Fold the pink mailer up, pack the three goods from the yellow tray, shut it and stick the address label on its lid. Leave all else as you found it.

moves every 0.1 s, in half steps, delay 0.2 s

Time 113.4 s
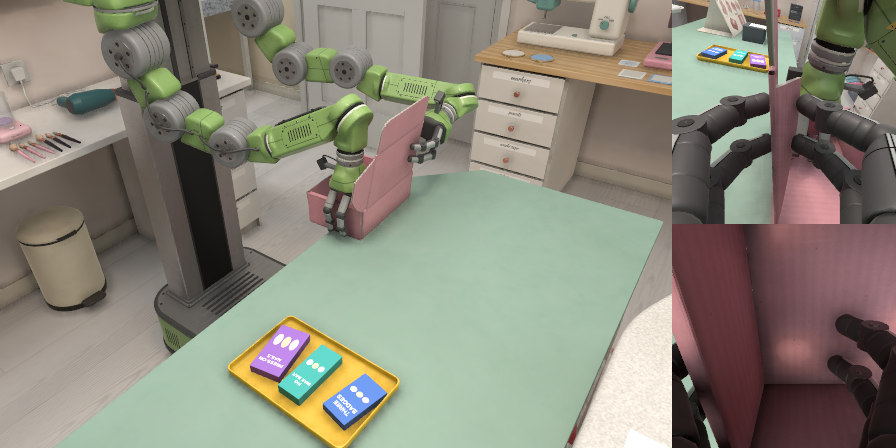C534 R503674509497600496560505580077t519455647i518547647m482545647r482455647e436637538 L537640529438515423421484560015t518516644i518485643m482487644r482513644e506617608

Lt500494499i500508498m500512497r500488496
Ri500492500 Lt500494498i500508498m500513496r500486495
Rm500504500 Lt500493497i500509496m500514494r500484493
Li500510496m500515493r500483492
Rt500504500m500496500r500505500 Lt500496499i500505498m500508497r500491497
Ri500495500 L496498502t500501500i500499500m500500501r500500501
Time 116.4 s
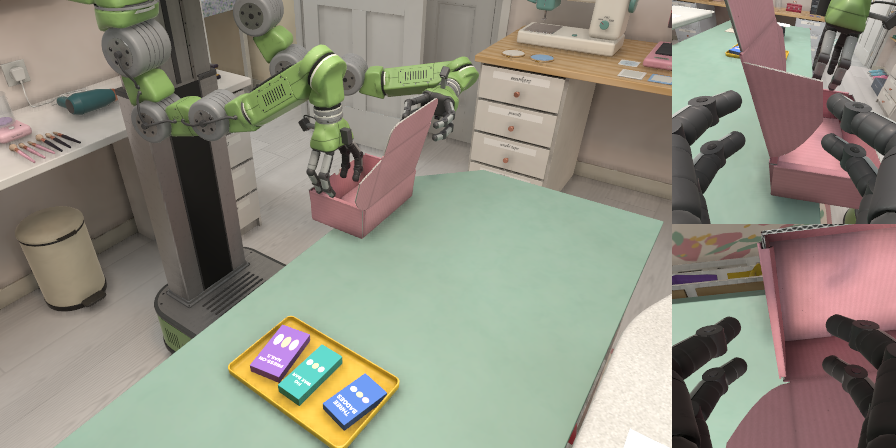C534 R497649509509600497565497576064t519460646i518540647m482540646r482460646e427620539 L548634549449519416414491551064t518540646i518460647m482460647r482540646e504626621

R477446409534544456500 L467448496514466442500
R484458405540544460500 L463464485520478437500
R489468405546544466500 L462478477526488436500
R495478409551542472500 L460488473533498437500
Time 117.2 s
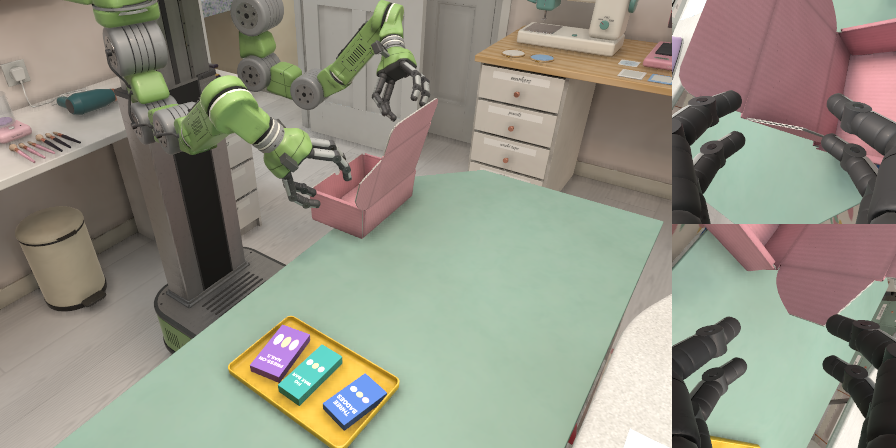C534 R493631476562575523575435511065t519460646i518540647m482540646r482460646e413617517 L536620546510558419422555530064t518540646i518460647m482459647r482540646e478636621

R519512444564532499500 L460520473550536462500
R524518454564530504500e516488443 L462526477549542469500
R530522465564528508500e522502445 L462530477549548473500
R536526482565526515500 L463536480547552479500
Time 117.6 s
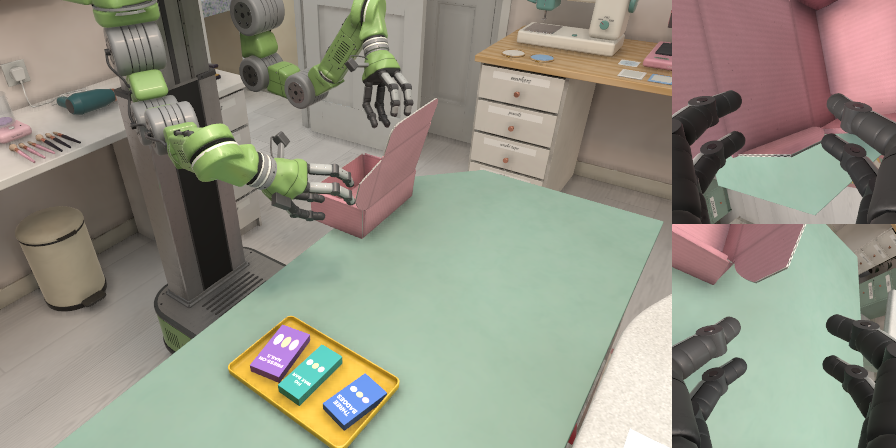C534 R496631461573557538568440458065t519460646i518540647m482540646r482460646e413612505 L527625540517580442455559567064t518540646i518460647m482459647r482540646e476631611

R545526496565524519500e532498462 L463538483546554484500
R552530515562520525500e539506474 L462542486543558488500
R559530533556518532500e545506487 L462546487541560493500
R562524549548516534500 L462550490538562497500
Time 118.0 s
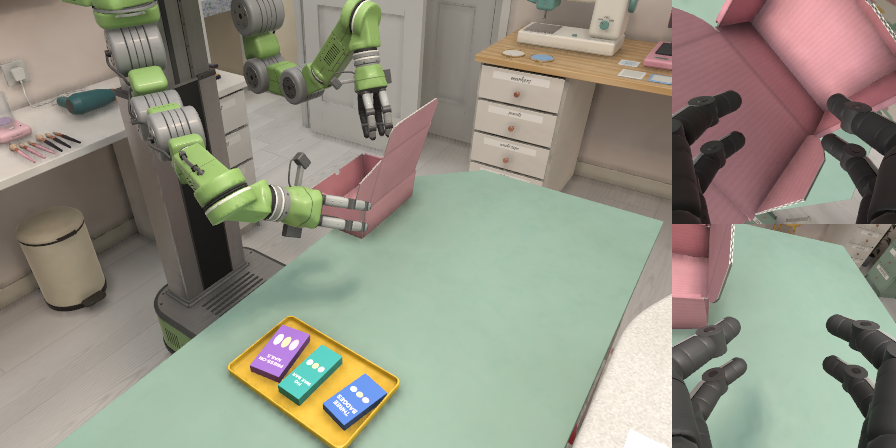C534 R504636457575545549563474427065t519460646i518540647m482540646r482460646e418610495 L519633536513593466493535593064t518540646i518460647m482459647r482540646e473625603

R557516557537514533500e542496513 L462554494536562500500
R538512546523508524500 L460560495533562504500
R518500522510504511500 L462560496529560505500
R502500508 L482566495521546505500
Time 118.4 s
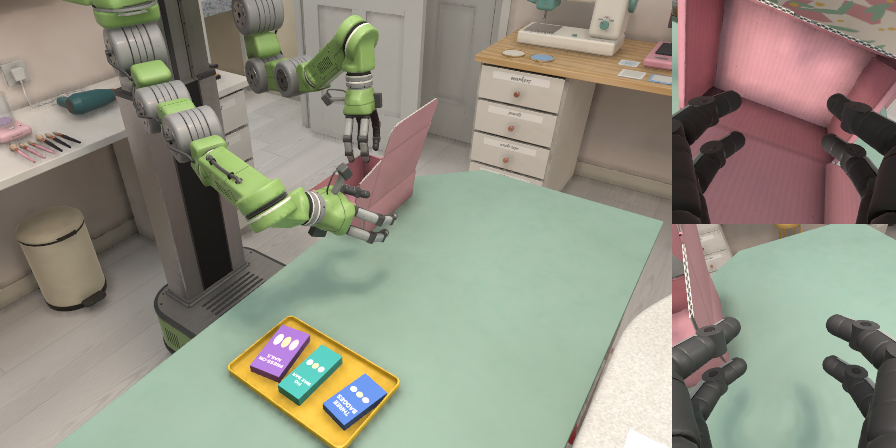C534 R514641464571544555557511419065t519460646i518540647m482540646r482460646e426610494 L513642534505599486531512594064t518540646i518460647m482459647r482540646e470619598

R497500504 L512568492510524502500
L535572489
L541574489
L535570489
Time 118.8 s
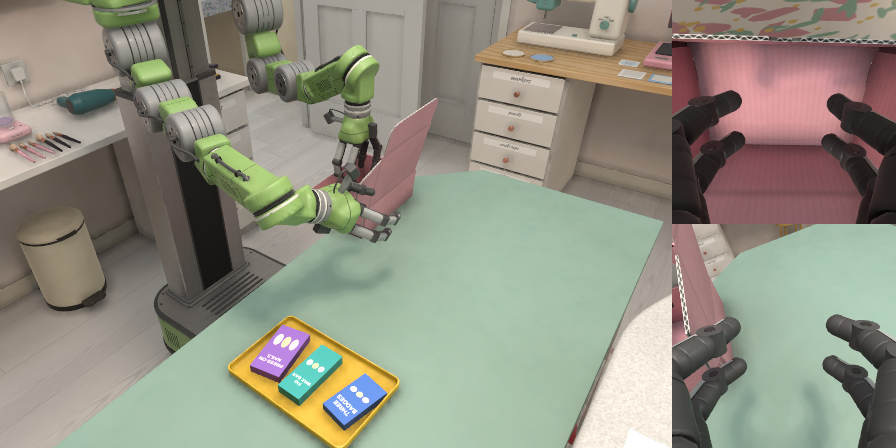C534 R516641467569545556555517418065t519460646i518540647m482540646r482460646e428610495 L509656533500600501559499581064t518540646i518460647m482459647r482540646e470620594

R498496505 L526562489497498499500
R486494516502496499500 L516552492
R466490535503492496500 L507542496
R451488551504488496500 L503526501
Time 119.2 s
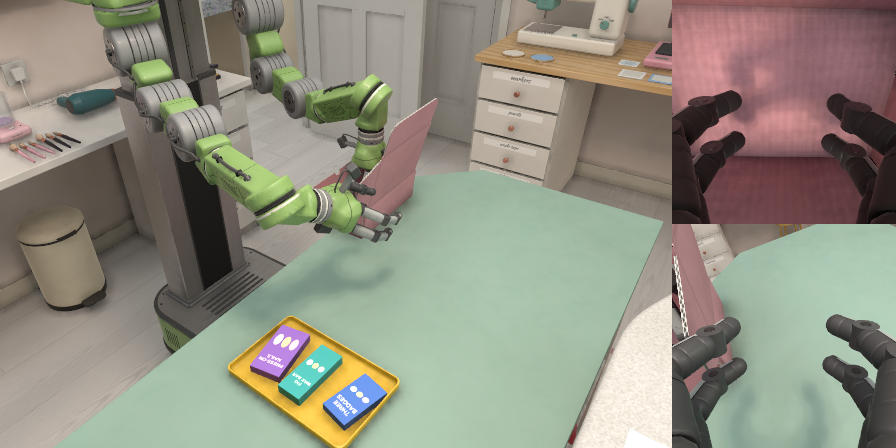C534 R517641467569545556555517418065t519460646i518540647m482540646r482460646e428610495 L517672530499600502559499580064t518540646i518460647m482459647r482540646e475630590

R448486557504484494500
R458488563507480492500
R471492572510476493500 Lr500500501
R485492563510478493500
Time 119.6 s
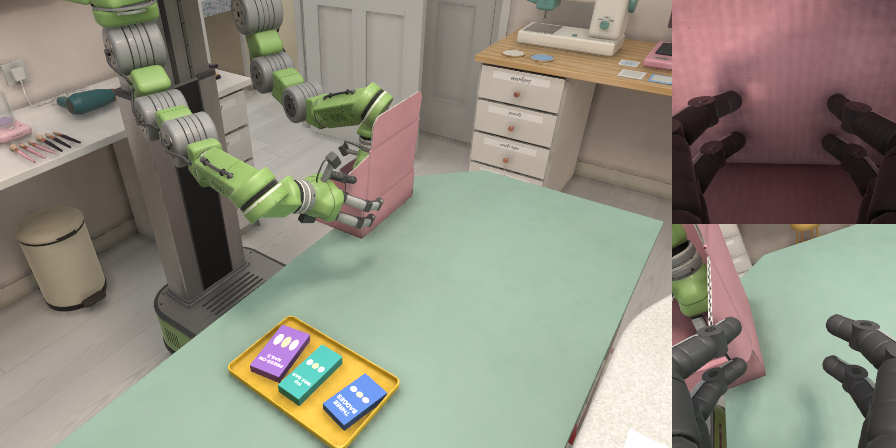C534 R507639476566542562562516423064t519461646i518540647m482540646r482460646e423616500 L517675529500600500559500581064t518540646i518460646m482460646r482540646e475633590

R495494536t500498500 Li500499501m500499501
Rr500497501
Rt500497501
Rt500499501i500499500m500499500r500500501
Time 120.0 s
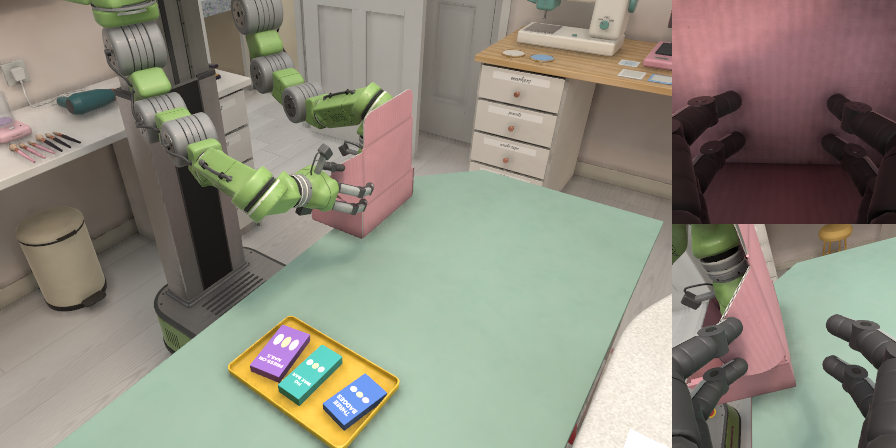C534 R504637486561536571570517431063t519461646i518540647m482540646r482461646e421618504 L517675529500600500559500581064t518540646i518460646m482460646r482540646e475634590

R505500520502496499500t500504500i500495500m500495500r500505500
R516502546504492496500t500505500 Li500499501m500499501
R525504555508490494500t500505500i500495500m500495500r500505499
R529506546510492493500t500504501i500495500m500495500r500505500 Li500498501m500498501
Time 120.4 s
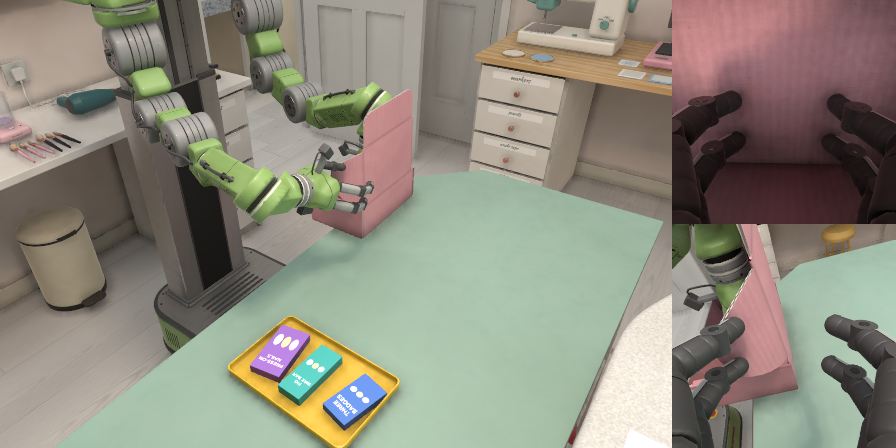C534 R504637487560535572571518432060t519463647i518539647m482539646r482461647e422618504 L517675529500600500559500581064t518540646i518460646m482460647r482540646e475634590

R532506533510494493500t500504500i500495500m500495500r500505500 Lm500498500
R533508531508494494500t500504500i500495500m500495500r500505500 Lm500498500
R529506526506496495500t500504500i500495500m500495500r500505500
R522506522506498495500t500504501i500495500m500495500r500505500 Lm500498500
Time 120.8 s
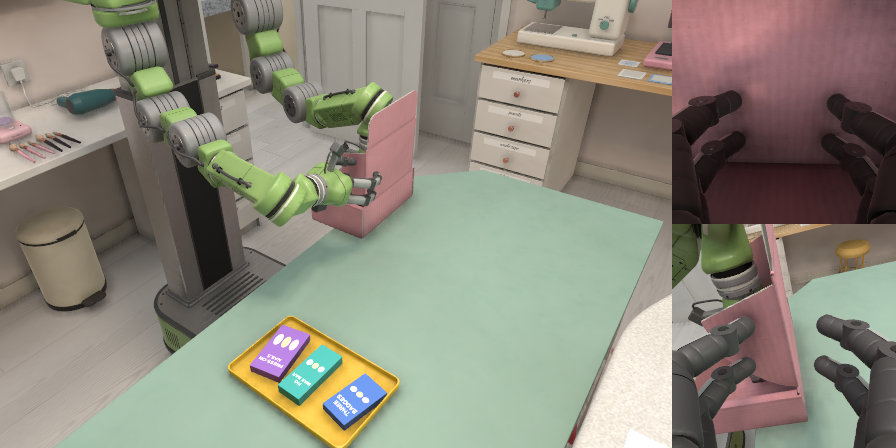C534 R510638496557526578577518438045t519472646i518532647m482532646r482468647e425620507 L517675529500600499559500581064t518540646i518460647m482460647r482540647e475634590

R516504519504498496500t500504501i500495500m500495500r500505500
R515504517504498496500t500498500i500495500m500495500r500505500 Lr500501500
R514502515504500496500t500497500i500495500m500495500r500505500
R515502517504500496500i500501500m500495500r500505500 Li500498500
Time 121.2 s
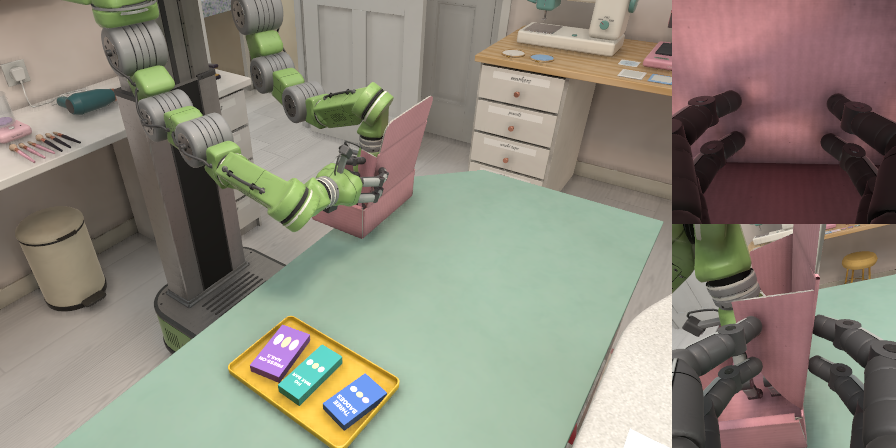C534 R513639500555521581579518441034t519477647i518527647m482527646r482474647e428620507 L517675529500600500559500581064t518540646i518460647m482460647r482540647e475633590

R512502514505498497500i500502500m500495500r500505500 Lr500502501
R509502509504500498500m500501500r500505500
R509500505t500505499i500492498m500493498r500506498
Rt500510497i500483495m500485495r500514495
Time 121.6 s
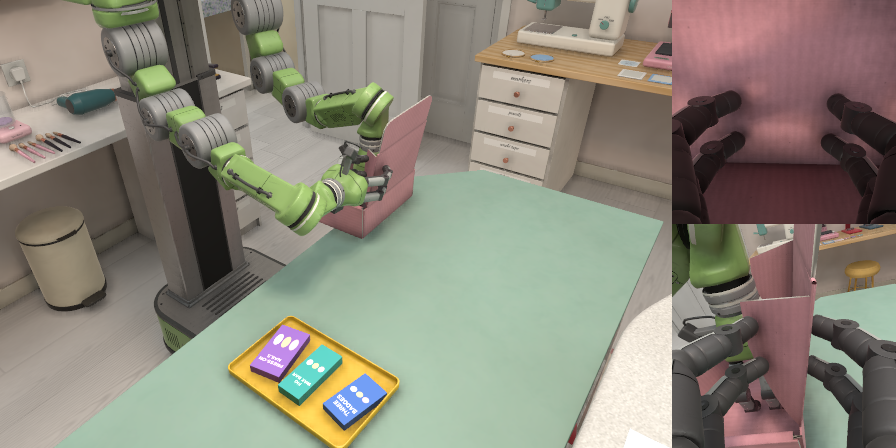C534 R516639502555516582580518443037t519473647i518526647m482523647r482479647e430621508 L517675529500600500559500581065t518540646i518460646m482460646r482540646e475634590

R508502503502500499500t500506498i500490497m500490497r500508497 Li500498501
R508502503t500503499i500494499m500492498r500507498
R505500502502500499500t500502500i500497499m500494498r500505498
R506500504t500505499i500493498m500491497r500509497
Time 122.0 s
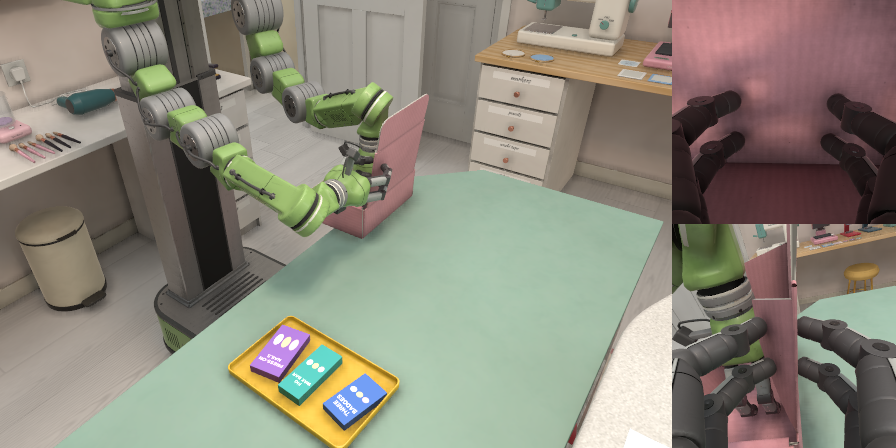C534 R518640502555515582580518443020t519480645i518516644m482516644r482486645e430621508 L517675529500600500559500581065t518540646i518459646m482459646r482540647e475634590

R506500504501502497500t500506499i500492498m500490498r500511497 Lr500503501
R506500504t500507498i500491497m500489497r500512496 Lm500498501
R504500503502500499500t500506499i500491498m500489497r500513496
R504500503t500507498i500491497m500488496r500513495
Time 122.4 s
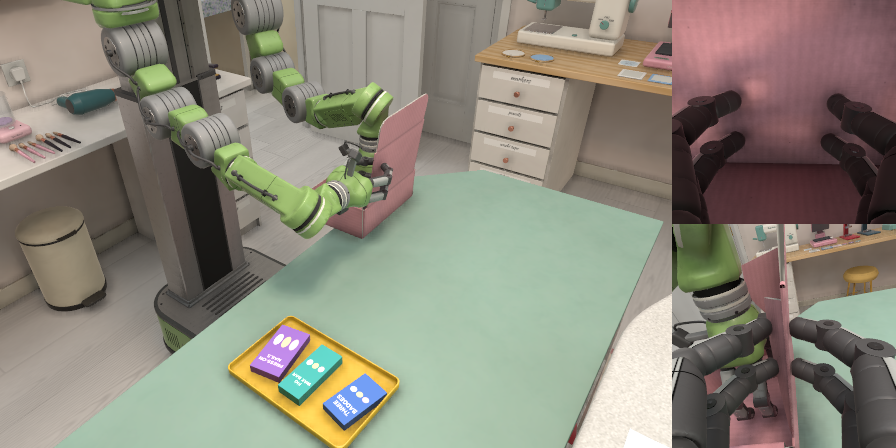C534 R519640502556514582580517442009t519485644i518510643m482511643r482489644e431620507 L517675529500600500559500581065t518540646i518460646m482459646r482540647e475633590

Ri500491497m500488496r500514494
Rt500507498i500490496m500487495r500516493
Rt500507497m500486494
Rt500503499i500495498m500493498r500508497 Lr500503500
Rt500499500i500500499m500501500r500499500
Ri500501500r500499500
Rt500498500i500502500m500502500r500498500 Lm500497500
Rt500498500i500502500m500502500r500498500
